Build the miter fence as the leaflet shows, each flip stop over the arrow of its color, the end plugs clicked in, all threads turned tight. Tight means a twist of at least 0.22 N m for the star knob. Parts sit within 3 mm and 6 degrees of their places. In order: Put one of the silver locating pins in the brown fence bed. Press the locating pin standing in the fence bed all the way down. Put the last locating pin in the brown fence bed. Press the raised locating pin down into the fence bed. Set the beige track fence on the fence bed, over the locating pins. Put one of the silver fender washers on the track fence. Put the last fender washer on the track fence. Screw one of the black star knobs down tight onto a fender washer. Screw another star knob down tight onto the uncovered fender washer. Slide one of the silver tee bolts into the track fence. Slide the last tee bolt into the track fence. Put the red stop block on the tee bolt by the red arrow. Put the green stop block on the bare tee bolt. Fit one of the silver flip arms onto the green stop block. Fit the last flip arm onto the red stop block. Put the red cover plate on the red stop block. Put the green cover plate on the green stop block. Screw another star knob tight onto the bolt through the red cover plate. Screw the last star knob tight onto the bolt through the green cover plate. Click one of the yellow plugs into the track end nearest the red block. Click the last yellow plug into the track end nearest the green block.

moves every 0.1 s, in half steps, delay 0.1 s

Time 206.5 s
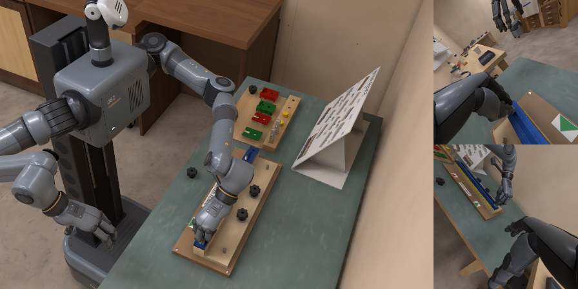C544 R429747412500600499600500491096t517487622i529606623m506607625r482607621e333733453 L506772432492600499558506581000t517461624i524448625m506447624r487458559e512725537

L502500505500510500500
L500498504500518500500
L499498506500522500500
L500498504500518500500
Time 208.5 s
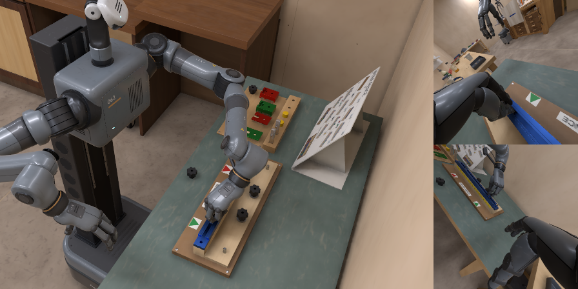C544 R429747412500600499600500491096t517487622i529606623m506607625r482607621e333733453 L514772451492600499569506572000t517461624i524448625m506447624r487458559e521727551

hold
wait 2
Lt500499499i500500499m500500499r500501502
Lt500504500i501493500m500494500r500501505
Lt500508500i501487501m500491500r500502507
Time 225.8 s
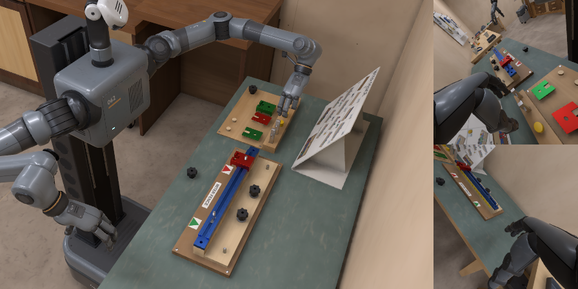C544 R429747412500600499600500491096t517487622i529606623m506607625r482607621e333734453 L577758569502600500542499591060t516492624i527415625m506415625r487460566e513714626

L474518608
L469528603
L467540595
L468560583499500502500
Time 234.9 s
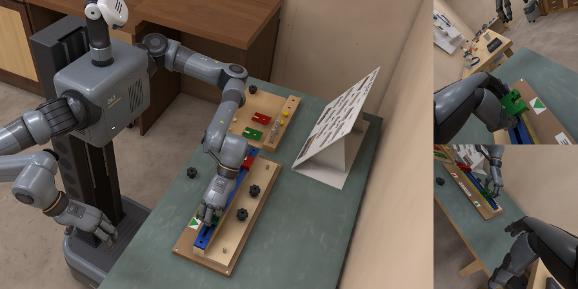C544 R429747412500600499600500491096t517487622i529606623m506607625r482607621e333733453 L512772451499600500539501592045t518485624i526425625m506425625r486457556e524728560

L499508502
hold
L499500502
hold
hold
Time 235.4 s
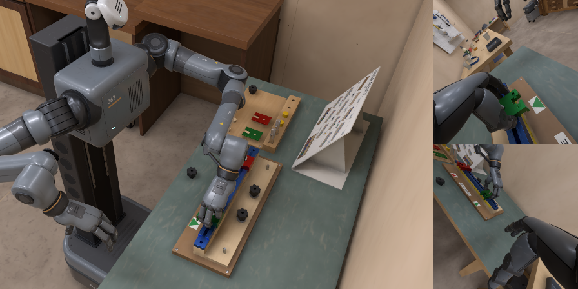C544 R429747412500600499600500491096t517487622i529606623m506607625r482607621e333733453 L512773451499600500539501592045t517485624i526425625m506425625r486457556e524729560

hold
Lt501487499i499507499m500506499
Lt499500500i500501500m500501500
Lt500501500i500499500m500499500
Lt501501500i500498500m500498500
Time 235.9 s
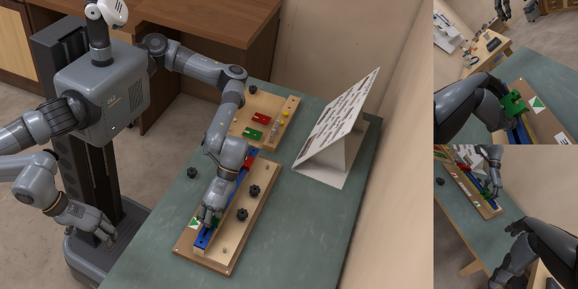C544 R429747412500600499600500491096t517487622i529606623m506607625r482607621e333733453 L512773451499600500539501592048t516488624i526424625m506424625r486457556e524729560

Lt501501500i500497500m500498500
L500500500t501502500i500497500m500497500
Lt500506500i501493500m500493500r500501504
Lt500504500r500503506
Lt499502500r500503507
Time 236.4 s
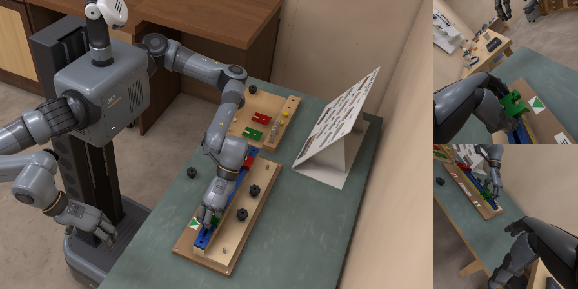C544 R429747412500600499600500491096t517487622i529606623m506607625r482607621e333733453 L512773451499600500539501592057t517491624i527418625m506418625r487458558e524729560

Lt500499500r500501506
L500488500r500500504
L500470500t500499500r500500503
L500456500
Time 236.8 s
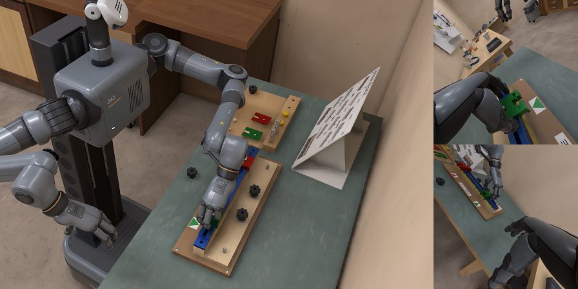C544 R429747412500600499600500491096t517487622i529606623m506607625r482607621e333733453 L512772451499600500539501592060t517491624i527416625m506416625r487460565e524729560

L499452502
L499464502
L502484501
hold
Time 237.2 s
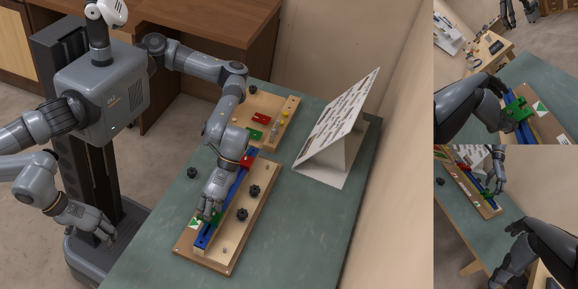C544 R429747412500600499600500491096t517487622i529606623m506607625r482607621e333733453 L511763451499600499539501592059t517491624i527416625m506416625r487460567e524725560

L500500500
hold
hold
L515484515t500495500i499506500m500506500e505488512
L535472532t500489500i499511500m500511500e510480528
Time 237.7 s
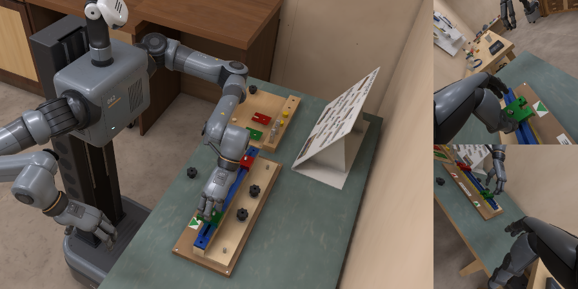C544 R429747412500600499600500491096t517487622i529606623m506607625r482607621e333733453 L512763451499600499539501592059t517491624i527416625m506416625r487460567e524725560

L558478553t500489500i499512500m500512500
L573490567t500489500i499511500m500511500
L579498577t500496500i499505500m500506500
L579500579t500497500i500504500
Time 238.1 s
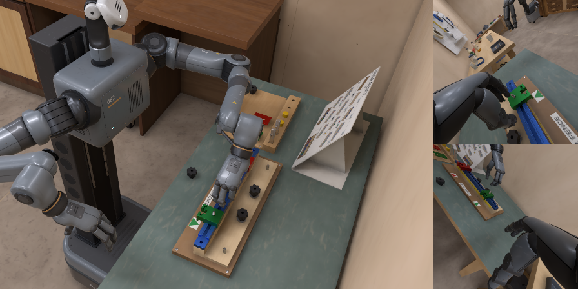C544 R429747412500600499600500491096t517487622i529606623m506607625r482607621e333733453 L523759461499600499539501592036t517480624i526428625m506428625r487460567e527723569

L576500580t500497500
L570498581t500495499i500504499m500503499e501494564
L568500587t500498500i500501500m500501500e498490564
L564500589501502498500t500499500i500499500
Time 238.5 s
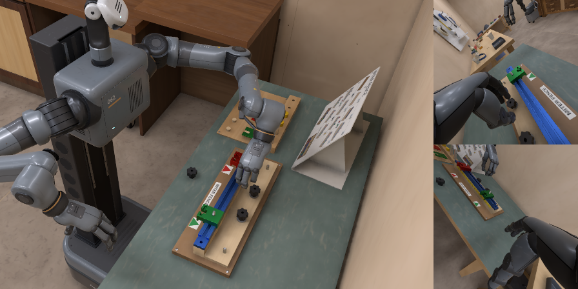C544 R429748412500600499600500491096t517487622i529606623m506607625r482607621e333733453 L539759479499600499539501592028t517476624i525432625m506431625r487460567e528723584

L560500594m500499500
L556500596i500499500
L548500599
L542500601e480484569
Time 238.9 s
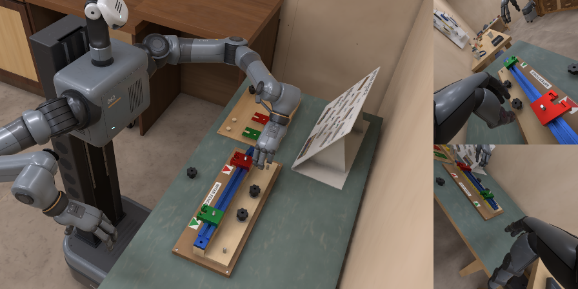C544 R429747412500600499600500491096t517487622i529606623m506607625r482607621e333733453 L553759500500600499540501592028t517475624i525431625m506432625r487460567e526722598

L538500605
L535500606
L530500608
L525502608
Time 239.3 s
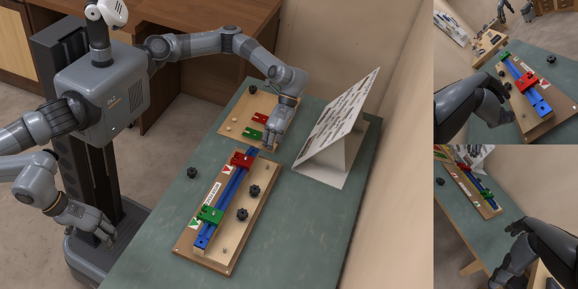C544 R429747412500600499600500491096t517487622i529606623m506607625r482607621e333734453 L561758523501600499540500592028t517475624i525431625m506432624r487460567e521720613

L523506609
L520512600e467476546
L514528573e477488531
L507540539500500500500e486500518
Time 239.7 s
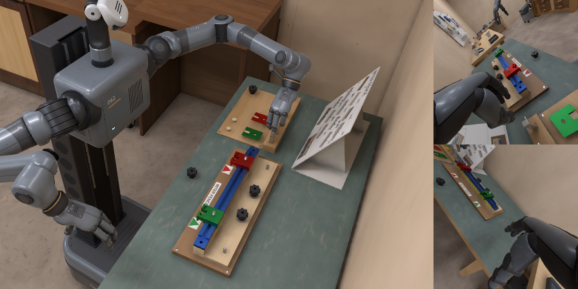C544 R429747412500600499600500491096t517487622i529606623m506607625r482607621e333734453 L566760546501600499540500592028t517475624i525431625m506432624r487460567e514716625

L503530515
hold
hold
hold
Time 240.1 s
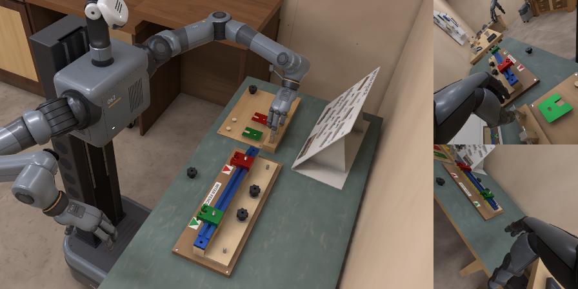C544 R429747412500600499600500491096t517487622i529606623m506607625r482607621e333733453 L567765552501600499540500592028t517475624i525431625m506432624r487460567e512716628

L498500499
hold
L500504500
L500514500
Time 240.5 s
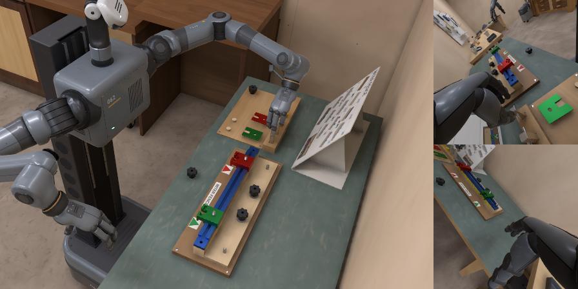C544 R429747412500600499600500491096t517487622i529606623m506607625r482607621e333733453 L567765552501600500540500592028t517475624i525431625m506432624r487460567e512716628

L500528500500502500500
L500534500
L501534498502502501500
L501520498
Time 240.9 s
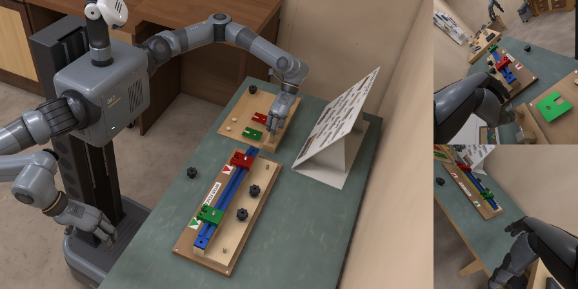C544 R429747412500600499600500491096t517487622i529606623m506607625r482607621e333733453 L567770552501600500541500591028t517475624i525431625m506432624r487460567e512718627

L500506500
hold
hold
Lt500497500i500503500m500503500
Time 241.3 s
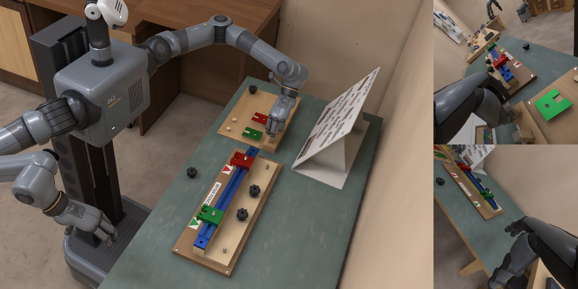C544 R429747412500600499600500491096t517487622i529606623m506607625r482607621e333733453 L567773552501600501541499591028t517475624i525431625m506432624r487460567e513719627

Lt500494500i500505500m500505500
hold
Lt500495500i500505500m500505500
Lt500495500i500505500m500505500
